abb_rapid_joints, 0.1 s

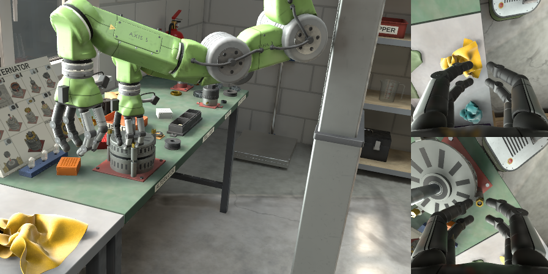R joints -36 10 25 66 135 127 30, 451 75 115, 0 -1 -100, -78 63 0, 23, tips 18 -19 146, 18 20 147, -18 19 147, -18 -19 147. L joints 34 -32 92 47 52 -138 9, 393 412 240, 0 0 -100, -99 17 0, 23, tips 18 20 147, 18 -20 147, -18 -19 147, -18 19 147. Torso joints 781. Base. Camera -106 1170 614, 27 -90 -36, -95 -31 8
T_ROB_R: MoveAbsJ [-36.4,9.6,25.2,66.5,134.8,126.7,30.2], vmax, fine, tool0;
T_ROB_R: g_MoveTo 22.5;
T_ROB_R: Set_thumb [18.1,-18.9,146.3];
T_ROB_R: Set_index [18.4,19.6,146.7];
T_ROB_R: Set_middle [-18.4,19.3,146.6];
T_ROB_R: Set_ring [-18.4,-19.4,146.9];
T_ROB_L: MoveAbsJ [34.2,-31.6,92.3,47.4,52.4,-138.3,8.6], vmax, fine, tool0;
T_ROB_L: g_MoveTo 23.2;
T_ROB_L: Set_thumb [18.3,19.6,146.9];
T_ROB_L: Set_index [18.4,-19.5,146.7];
T_ROB_L: Set_middle [-18.4,-19.3,146.6];
T_ROB_L: Set_ring [-18.4,19.3,146.5];
Set_torso [780.9];
Set_base [0.0,0.0,0.0];

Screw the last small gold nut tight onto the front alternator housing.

T_ROB_R: MoveAbsJ [-37.5,7.2,28.5,65.3,135.0,126.4,4.1], vmax, fine, tool0;
T_ROB_R: g_MoveTo 22.4;
T_ROB_R: Set_thumb [18.1,-19.1,146.2];
T_ROB_R: Set_index [18.4,19.8,146.8];
T_ROB_R: Set_middle [-18.4,19.4,146.6];
T_ROB_R: Set_ring [-18.4,-19.6,146.8];
T_ROB_L: MoveAbsJ [34.2,-31.7,92.3,47.4,52.5,-138.3,8.6], vmax, fine, tool0;
T_ROB_L: g_MoveTo 23.3;
T_ROB_L: Set_thumb [18.3,19.6,146.5];
T_ROB_L: Set_index [18.4,-19.4,146.7];
T_ROB_L: Set_middle [-18.4,-19.4,146.5];
T_ROB_L: Set_ring [-18.4,19.4,146.4];
